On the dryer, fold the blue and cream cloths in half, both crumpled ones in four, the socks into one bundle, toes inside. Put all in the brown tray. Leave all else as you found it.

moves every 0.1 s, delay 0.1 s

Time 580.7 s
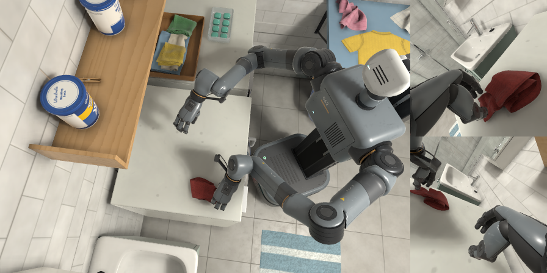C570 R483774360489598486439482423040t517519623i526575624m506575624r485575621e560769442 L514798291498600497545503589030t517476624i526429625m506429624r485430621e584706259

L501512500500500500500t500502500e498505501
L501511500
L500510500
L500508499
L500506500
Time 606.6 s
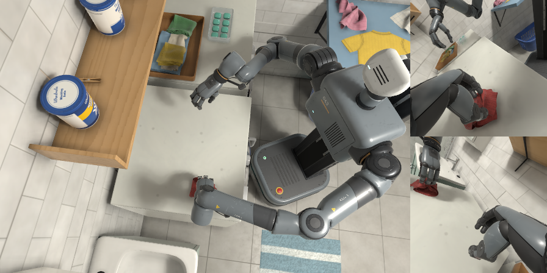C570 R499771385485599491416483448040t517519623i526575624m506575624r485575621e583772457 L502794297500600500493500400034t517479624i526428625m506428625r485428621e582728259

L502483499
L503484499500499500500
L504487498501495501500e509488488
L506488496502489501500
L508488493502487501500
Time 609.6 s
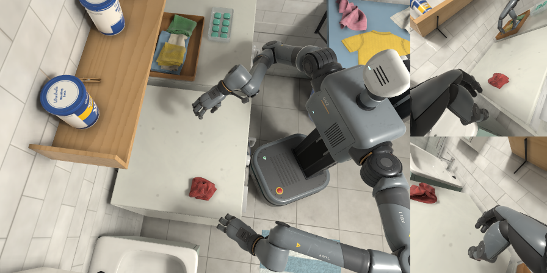C570 R501772373481598491412479457045t517516623i526577624m506578625r485577621e578775452 L525764259487599508581515444040t517482624i526425625m506425625r485425621e637704231

R504505473499505502500t500498500i500502500m500502500r500502500 L505490469500487501500
R504505472499506502500r500502500 L505492472500487501500t500503500i500497500m500497500r500497500
R504505472499506502500t500498500i500502500m500502500r500502500 L505493475501487500500i500498500m500498500r500498500
R503506471499506502500t500499500m500501500 L503494480501488500500t500504500i500497500m500497500r500496500
R503507468499506502500t500499500i500502500m500501500r500501500 L502495482500487501500t500502500r500498500
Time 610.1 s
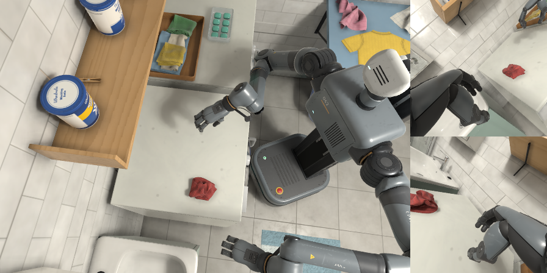C570 R503774358476597492409474467050t517514623i527580624m506580625r484580621e570778442 L527758242485599506592516465048t517485624i526421625m506421625r485421621e645703232

R503509465499506502500t500499500m500501500r500501500 L502497486500487501500t500504500i500496500m500496500r500496500
R504510463500506502500t500498500r500502500e485503468 L503497490500488501500t500502500i500498500m500498500r500498500
R504511461500506502500m500501500e486502466 L502498493500488500500t500504500i500497500m500497500r500497500
R504512459499507502500i500501500m500502500e488503462 L501500496500488500500i500498500m500498500r500498500
R503514458499507502500r500501500 L500501499500492501500
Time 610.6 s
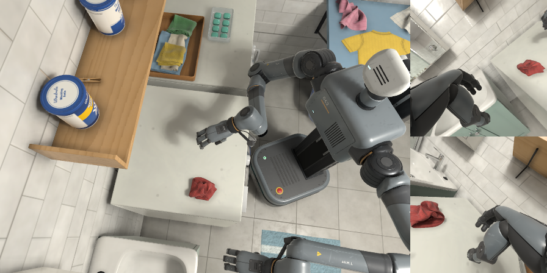C570 R505778339471596494407470478053t517512623i527581624m506581625r484582621e562781426 L528756235483599502598517488056t516490624i527417625m506417625r484417621e649702232

R503514458500506503500t500499500i500502500r500501500 L500501500i500499500
R504514458500506503500
R504513459499506502500t500498500i500502500m500501500r500501500
R503513462499506502500r500501500
R502513464499506502500m500502500r500502500e498495464
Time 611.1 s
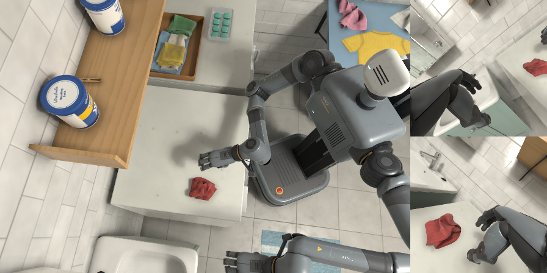C570 R506784316466594498406466490056t516511623i527583624m506583625r484583621e559782403 L528756234482598501598518495060t516492624i527415625m506415625r484415621e650702232

R503512467500507502500e499493466
R503511471500507502500t500498500i500501500r500502500
R502510475499506503500m500501500
R501508480499506503500i500502500m500501500
R501506486499506502500r500501500
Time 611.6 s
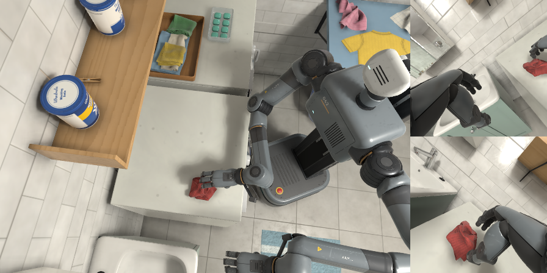C570 R507790300462593502407462501060t516509623i527584624m506585624r484585621e560779385 L528756234482598501598518495060t516492624i527415625m506415625r484415621e650702232

R501504491500506502500m500501500
R501503496500504501500
hold
hold
hold
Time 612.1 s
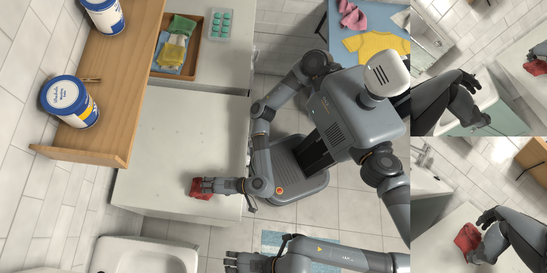C570 R508791295459591505409459510062t516508623i527586624m506586624r484586621e561777378 L528756234482598501598518495060t516492624i527415625m506415625r484415621e650702232

hold
R499501501
hold
hold
hold
R499506500
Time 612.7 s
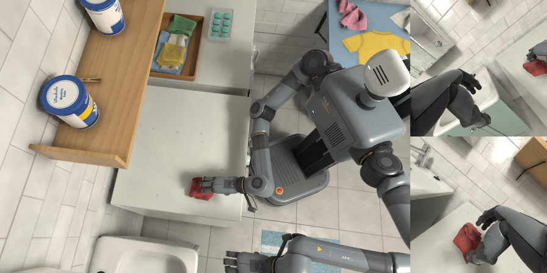C570 R508791295460591505409459510062t516508623i527586624m506586624r484586621e561777379 L528756234482598501598518495060t516492624i527415625m506415625r484415621e650702232

R497510501t500499500
R496512501
R496513501
R497513501500500499500
R497513501i500501500m500501500r500501500
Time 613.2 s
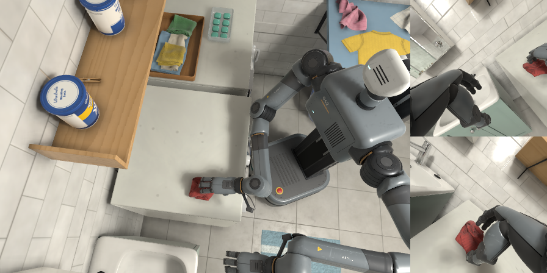C570 R506796295459591505409459510063t516507623i527586624m506586624r484586621e562778379 L528756235482598501598518495060t516492624i527415625m506415625r484415621e650702232

R497512501
R497511500t501501500i500499500m500500501r500498500
R497508500500500501500t501505500i500496500m500498500r501493500
R498505501500500501500t501511500i499493500m500496500
R497505501500500502500t502521498i499488500m500493499
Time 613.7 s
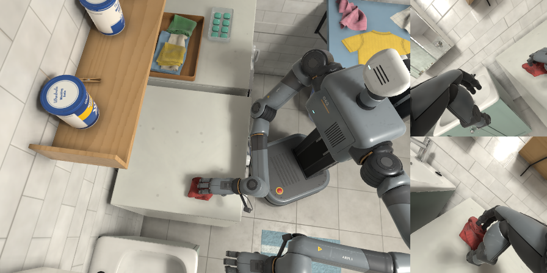C570 R505800295460591505409460510061t516508623i527585624m506586625r484584621e562779379 L528756235482598501598518495060t516492624i527415625m506415625r484415621e650702232

R497504500500500503500t502522497i499487499m500492499r500496500
R498502500500500503500t501521496i499486498m500490499r501494500
R499501501500500503500t499491501i500501500m500499500r500498500
R499501501500500503500t499484503m500500501r500499500
R499502500501500503500t499484503i500505502m500498501r500498500
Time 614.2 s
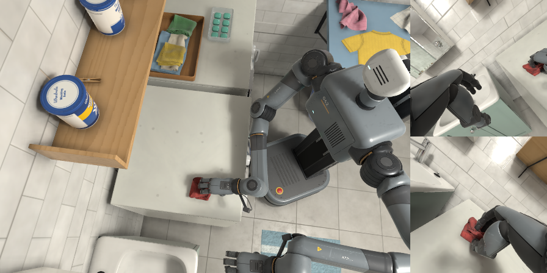C570 R503801295456589505411455509025t518532621i526571624m506576624r485576621e562779380 L528756235482598501598518495060t516492624i527415625m506415625r484415621e650702232

R498503500501500504500t500495501i500501501
R499504500501500504500t500506500i500497500m500499500r500495500
R498505500501500504500t501518497i499489498m500497499r500495500
R497505500500500505500t502521495i499488497m500496498
R498503500500500506500t502526491i499484496m500491498r500496500e496498501
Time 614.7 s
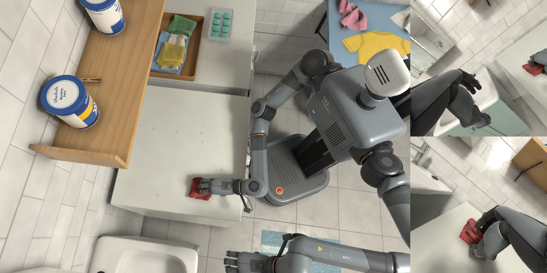C570 R503802295450586506414449509031t517526623i526572625m506575624r485572621e562779380 L529756235482598501598518495060t516492624i527415625m506415625r484415621e650702232

R499502501501500506500t502522492i499486496m500491498r500496500
R499502501501500506500t502517494i499487497r500496500
R499503500501500507500t503515494i499486496m500493498r500496500
R499503500501500508500t503516493i499485496m500492498r500496500
R499503500501500509500i499484495r500496500
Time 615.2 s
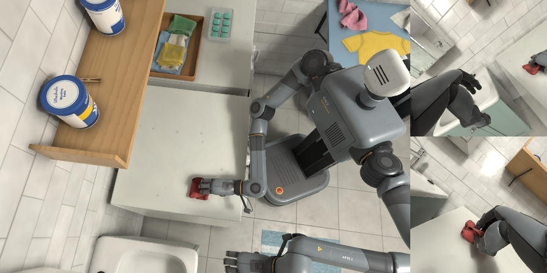C570 R502802296439579507421439508010t517541620i525566624m506568623r486567621e561778381 L528756235482598501598518495060t516492624i527415625m506415625r484415621e650702232

Rm500492498
R500502500500500502500t503515494i499485496m500492498r500497500
Rt502513495i499486496m500493498
Rt503517493i499484495m500492498
Rt503519492i499483494m500491497r500497499
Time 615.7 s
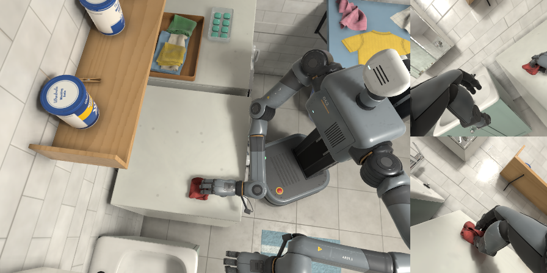C570 R501802296433574507427432508009t517541620i525565624m506567624r486563621e561778380 L528756235482598501598518495060t516492624i527415625m506415625r484415621e650702232

hold
Ri499483494m500491497
Rt503520491
Ri499482494
hold
Rm500490497r500497500
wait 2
Rt504521491
Rm500490496
R499498500
R499491501500499500500i498481493
R499486501500498501500i498481494r500497499
R498484501
R498483501500499502500t504522490m500490496
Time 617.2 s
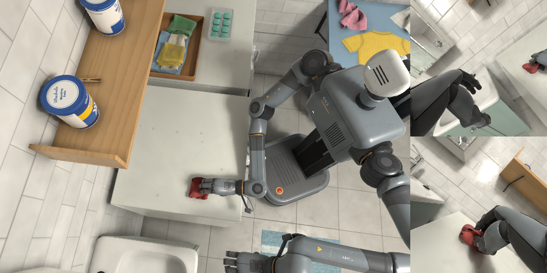C570 R501799296432573506427432507008t517540621i525564625m506566625r486561622e560778381 L528756234482598501598518495060t516492624i527415625m506415625r484415621e650702232

R498483501500498502500m500489496
R498484502
R497483504500497501500r500497499
R496483507500496502500t504523489i498481493e490495513
R495483510500497502500e489495516
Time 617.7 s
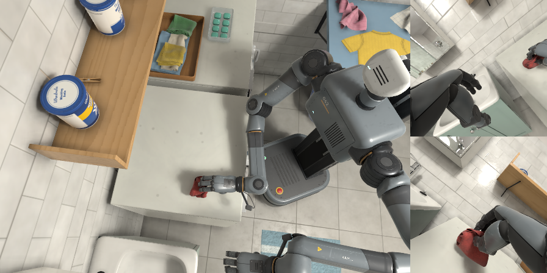C570 R500789297431572504428431504008t517540621i525563625m506565625r486560621e557777384 L528756234482598501598518495060t516492624i527415625m506415625r484415621e650702232

R495482513500497502500
R494482515500496501500
R493482517501496501500
R493482519500497502500
R494485515500498502500
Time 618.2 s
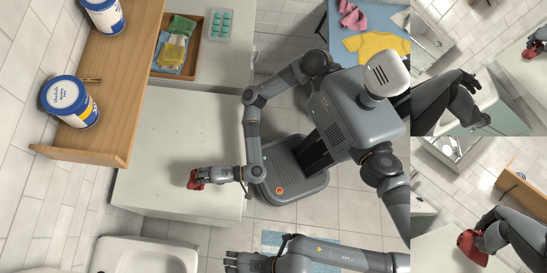C570 R497779304429570499430429499008t517540621i525563625m506565625r486559621e552775395 L528756234482598501598518495060t516492624i527415625m506415625r484415621e650702232

R497493507
hold
hold
hold
hold
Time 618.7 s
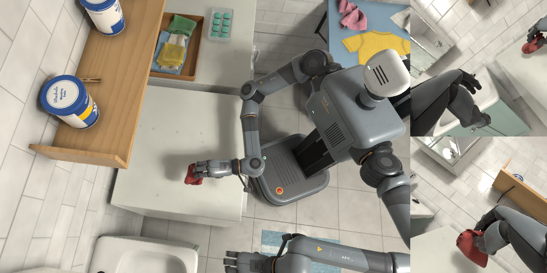C570 R495775308428569498431428498007t517540621i525563625m506565625r486559621e551774399 L528756234482598501598518495060t516492624i527415625m506415625r484415621e650702232

hold
hold
hold
R497499515
R493497529500499499500e497498529
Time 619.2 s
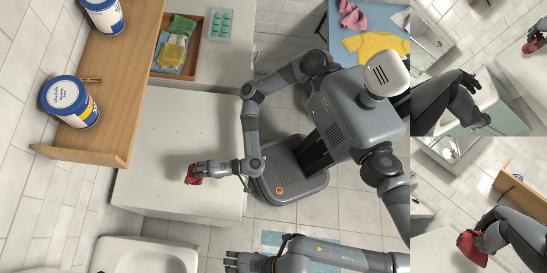C570 R495775308428569498431428498007t517540621i525563625m506565625r486559621e551774399 L528756234482598501598518495060t516492624i527415625m506415625r484415621e650702232

R492496536e498497535
R492495536e500497534
R493496536e502497534
R493496535e503495534
R493496536e505494534
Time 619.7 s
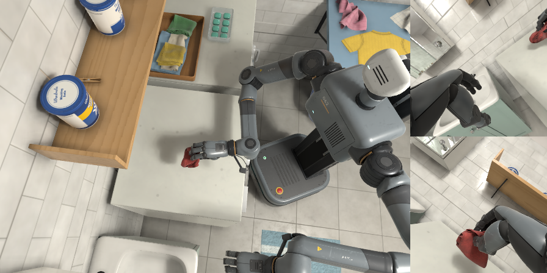C570 R491772327429570497430429497007t517540621i525563625m506565625r486559621e551773416 L528756235482598501598518495060t516492624i527415625m506415625r484415621e650702232

R493496538500501499500e507493534
R493496538e508492534
R493497537e509490535
R493498538e511488536
R493497538501500499500e513486536
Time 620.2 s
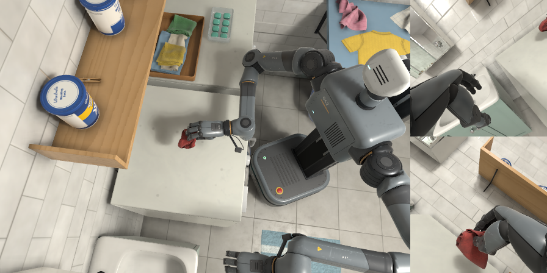C570 R487770347430571498429429498007t517540621i525563625m506565625r486559621e555769435 L528756235482598501598518495060t516492624i527415625m506415625r484415621e650702232

R494498539e514483535
R494499539e516481535
R493500540e518479534
R493500540e519476533
R494500541500501499500e520473531
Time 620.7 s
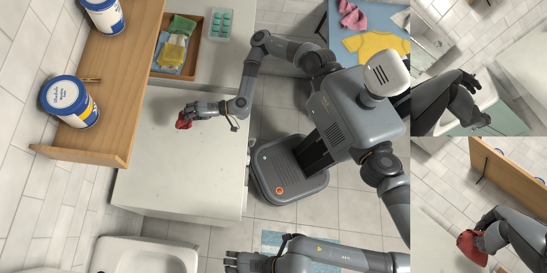C570 R483769369430572498428430497007t517540621i525563625m506565625r486559621e564759454 L528756235482598501598518495060t516492624i527415625m506415625r484415621e650702232

R494500542e521471528
R494500542500502500500e521468526
R493501545500502500500
R493501546500502500500
R494501546500502499500
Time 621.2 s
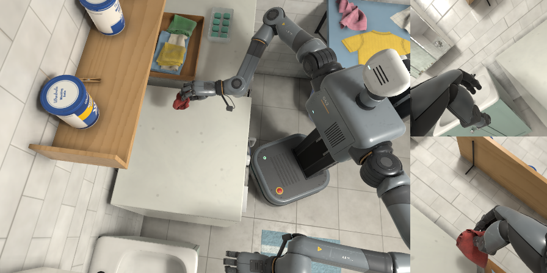C570 R480769393431573500427431499007t517540621i525563625m506565625r486559621e575743469 L528756235482598501598518495060t516492624i527415625m506415625r484415621e650702232

R494500547500502499500e521455513
R494500547e520459509 Le499500500
R494501545500502500500
R494502545
R494501547501502499500e529511509
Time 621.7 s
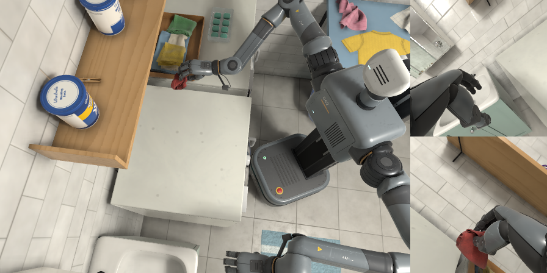C570 R477769418432573501427432502008t517540621i525563625m506565625r486559621e587724476 L528756234482598501598518495060t516492624i527415625m506415625r484415621e650702232

R495501547501502499500e525511507
R496501544500502500500e522510505
R496500542500502500500 Le499496501
R496500539500502500500
R497501538500502500500
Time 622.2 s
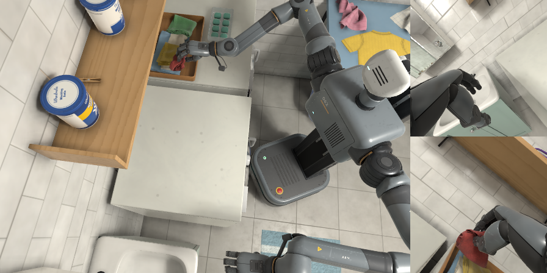C570 R474768442433574504426433504007t517540621i525563625m506565625r486559621e600729479 L528756234482598501598518495060t516492624i527415625m506415625r484415621e650702232

R497502537500502500500
R498502536500502499500t504524489
R498504536500502499500
R498506537500502500500
R499506537500502500500m500489496r500497500
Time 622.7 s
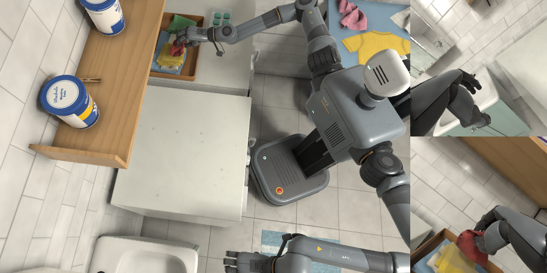C570 R473770462434575506425434507007t517540621i525563625m506565625r486559621e607735479 L528756234482598501598518495060t516492624i527415625m506415625r484415621e650701232

R499507537
R499507534500502499500
R499508530
R500507526500502500500
R500506522500502500500
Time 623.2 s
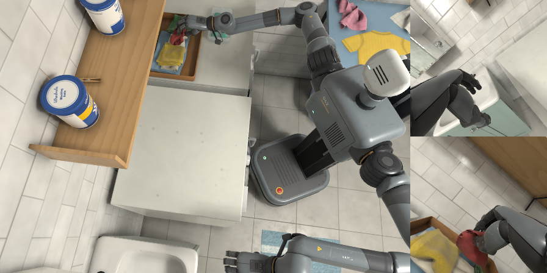C570 R472774480435576508425435509007t517540622i525562625m506564625r486559622e609743478 L528756235482598501598518495060t516492624i527415625m506415625r484415621e650701232

R500504516500502499500
R500503510
hold
hold
R500501500
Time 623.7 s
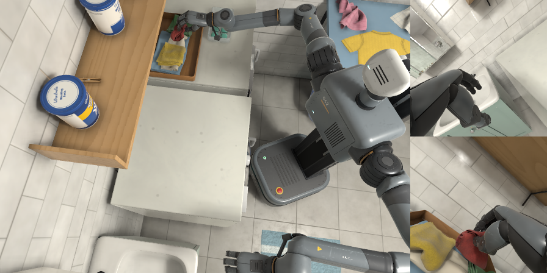C570 R472775486436577509424436511007t516540622i525562625m506564625r486559622e609746477 L528756235482598501598518495060t516492624i527415625m506415625r484415621e650701232

hold
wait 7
R499502500
R493505501
R486509502500500501500
R484511502500500502500
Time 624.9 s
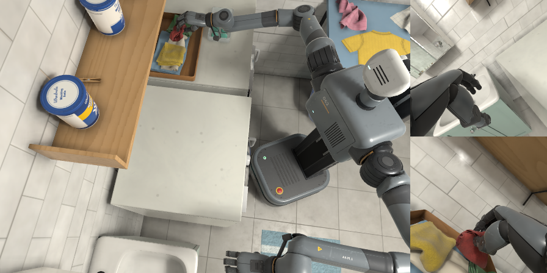C570 R470776487436576509424436511007t516540622i525562625m506564625r486559622e607747477 L528756235482598501598518495060t516492624i527415625m506415625r484415621e650701232

R486513502501500502500
R490512502500500502500
R493511502500500502500
R495511501500500502500
R497512500501501502500
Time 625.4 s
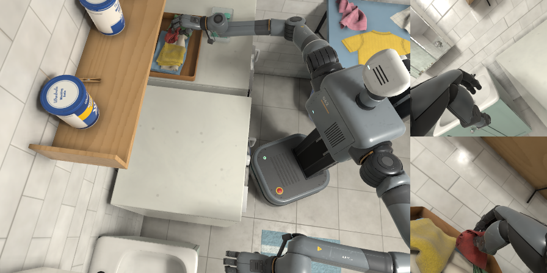C570 R464782487434574509426433510007t516540622i525562625m506564625r486559622e601758472 L528756235482598501598518495060t516492624i527415625m506415625r484415621e650701232

R500512499
R502512500
R505511500
R507510500
R507510499
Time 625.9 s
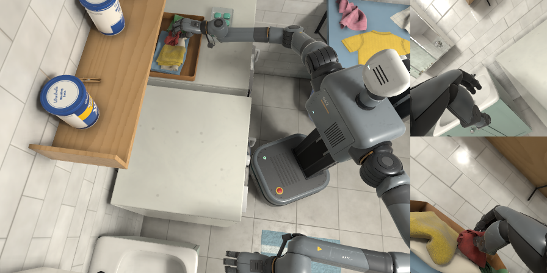C570 R465788487433573510427432510007t516540622i525562625m506564625r486559622e601766468 L528756235482598501598518495060t516492624i527415625m506415625r484415621e650701232

R506510499
R505510500
R505510500
R505509499499499499500
R505509499
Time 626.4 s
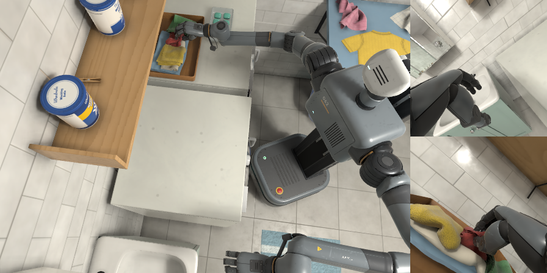C570 R468793487433573510427432510007t516540622i525562625m506564625r486559622e603771465 L528756235482598501598518495060t516492624i527415625m506415625r484415621e650701232

R504507500500500499500
R502505500
hold
R500502500
hold
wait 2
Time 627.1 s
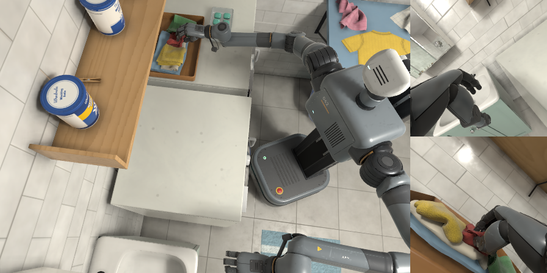C570 R469795487434574509426433510007t516540622i525563625m506564625r486559622e604771464 L528756235482598501598518495060t516492624i527415625m506415625r484415621e650701232

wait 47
R500500500499500495500t504523490
R500499499499500490500t504522490i499483493m500490496
R501499498499500488500t503516494i499487495m500492497r500499499
R501500498498500488500t501502499i500495498m500496498r500503499
R501500499498500488500t500490502i500502500m500501500r499507499
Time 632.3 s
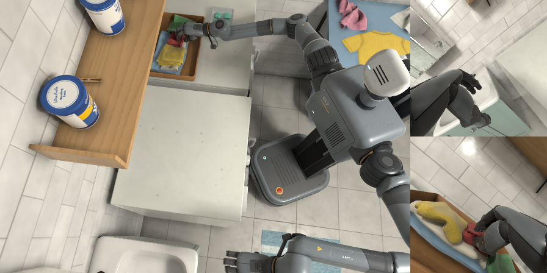C570 R470795486445583508418444512008t516539622i525562625m506564625r486558622e603755473 L528756235482598501598518495060t516492624i527415625m506415625r484415621e650701232

R501500499499499488500i500501500m500499500r500505500
R500500499499500487500t500487501i501506500m500505500r499508500
R500500499498500487500t501494500i500503500m500501499r500502500
R500499498498500488500t501491500i501508500m500507500r499506500
R500499499499500489500t500496500i501508500m500506500r500505500
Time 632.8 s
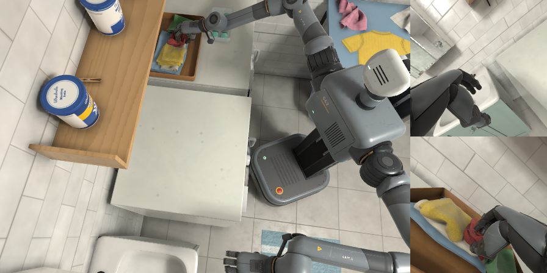C570 R471795486465593505407464513026t517525624i525567625m506567624r486567621e593727478 L528756235482598501598518495060t516492624i527415625m506415625r484415621e650701232

R500496500499500493500i501508500m500505500
R500492500500500496500
R500488500500500498500i500499500
R500485499500500498500i500497500
R501484498500499498500
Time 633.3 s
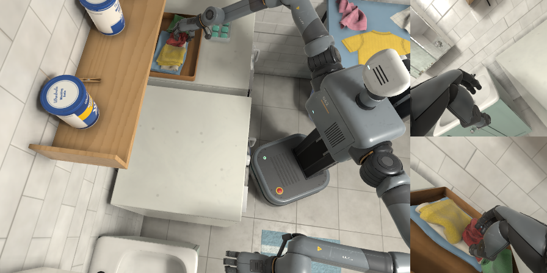C570 R472790487474597504404474514036t517521624i526575625m506572624r485572621e586713474 L528756235482598501598518495060t516492624i527415625m506415625r484415621e650701232

R501483497499499498500t500498500i500501500m500502500r500502500
R503483500499500496500i500501500
R504482504500501494500t500498500i500502500m500502500r500503500
R506481506500501494500t500497500i500502500m500503500r500503500
R508479506499500494500t500498500m500502500
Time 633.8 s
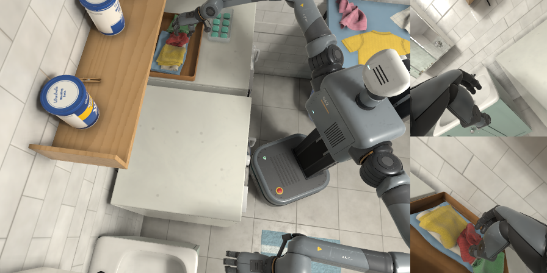C570 R473780486480598503403480513039t517519624i526574625m506575625r485574621e588709474 L528756235482598501598518495060t516492624i527415625m506415625r484415621e650701232

R510477506499500494500t500496500i500503500m500504500r500504500
R510477506499500495500t500498500i500502500m500502500r500502500e510507505
R510478507499500495500t500496500i500504500m500504500r500504500e508509505
R509479507499500494500t500498500i500502500m500501500r500502500e505507503
R508483505500500494500t500495500i500505500m500504500r500505500e501503501
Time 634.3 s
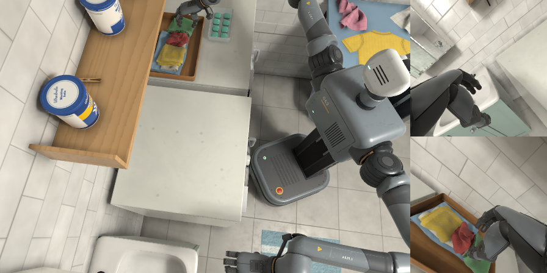C570 R478767490490599501402490514048t517515624i526579625m506579625r485579621e593712476 L528756235482598501598518495060t516492624i527415625m506415625r484415621e650701232

R507486504500500494500t500498500i500502500m500502500r500502500e500503500
R505490503499500494500t500495500i500505500m500505500r500505500e496502499
R503493502499500495500e495499498
Re496499499
R500500500
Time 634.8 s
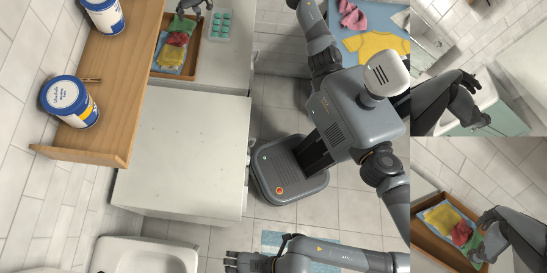C570 R481761491500600500401500514058t516510624i527584625m506584625r484585621e592713476 L528756235482598501598518495060t516492624i527415625m506415625r484415621e650701232

hold
hold
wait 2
R516500498500499501500t500497500i500503500m500503500r500502500e519514507 Lt500503500i500497500m500497500r500497500
R533497496500497503500e536532513
R539495497500497505500t500494500i500505500m500505500r500505500e542538511 Lt500505500i500495500m500495500r500495500e500503499
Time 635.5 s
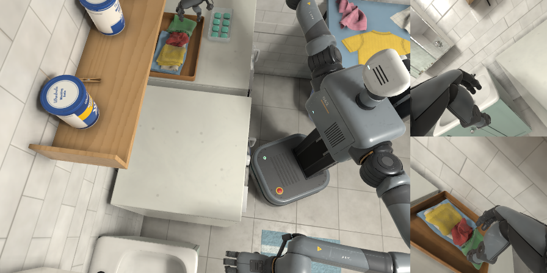C570 R483761490500600500401500513060t516509624i527585625m506585625r484585621e595715477 L528756234483598501598517495061t516492624i527415625m506415625r484415621e650701232

R537495497500497505500t500497500i500502500m500503500r500503500e537536505 L502500501500500500500t500503500i500497500m500497500r500497500
R534497497500497504500t500494500i501505500m500505500r499506500e531537501 Lt501505500i500495500m500494500r500495500
R530497495500497504500t501497500i500503500r500503500e527532498 L498500499i500497500m500497500
R528498496500497503500t501494500i501506500m500506500r499506500e526529495 Lt500506500i501494500m500494500r499494500
R527498497500497503500t500497500m500503500r500503500e521525494 Lt500503500i500497500m500497500r500497500
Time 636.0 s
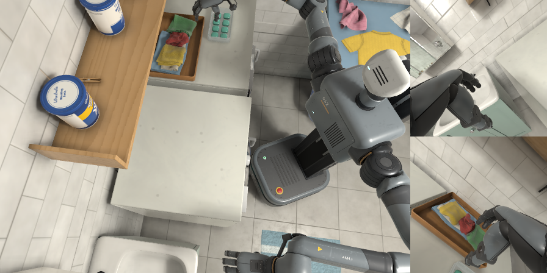C570 R502758488490600501401490508074t516501624i528592625m506592625r483592621e615735479 L528756235483598501598517495074t517498624i528408625m506408625r483408621e650703232

R524498498500497504500t500494500i501506500m500506500r499506500e520522493 Lt500505500i501494500m500494500r500495500
R520498497500497504500t500497500i500503500m500503500r500503500 Li500497500
R518499497500497504500t500495500i500505500m500506500r499506500 Lt500506500i501495500m500494500r499494500
R515500498500497504500r500504500 Lm500497500r500496500
R512500499500497504500t500495499i500504500m500506500r499506500 Lt500505499i500495500m500495500r500495500
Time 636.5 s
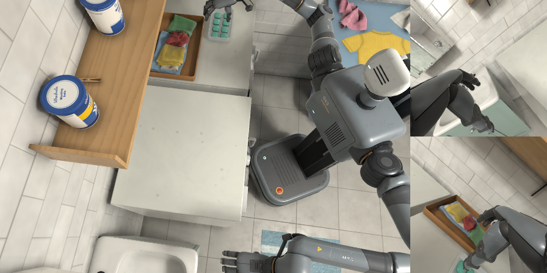C570 R514757487482598501402482503088t517495624i528599625m506599625r483599621e626746476 L528756235483598501598517495088t517506624i528401625m506401625r483401621e650702232

R510500499500497504500t500497499m500503500r500503500 Lr500496500
R507501499500497504500t500495499i500504499m500505500r500505500 Lt500504499i500496499m500494500r500495500
R504501500500497504500
R502501500
hold
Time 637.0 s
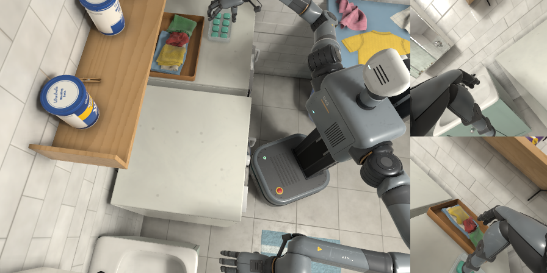C570 R519756486475597500403475497096t517488622i529605624m506606625r482607621e631751472 L528756235483598501598517495096t517512622i529395624m506393625r482394621e650702232

hold
hold
hold
hold
hold
